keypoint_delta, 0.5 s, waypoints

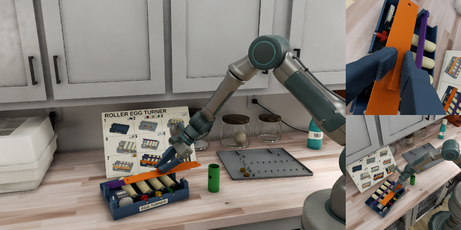R -64 496 1024, -69 72 -8, -40 -29 87, 12. Base. Camera 648, -1 26 97, 100 2 0

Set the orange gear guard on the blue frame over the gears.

R449525454494495504503501482 B500500500
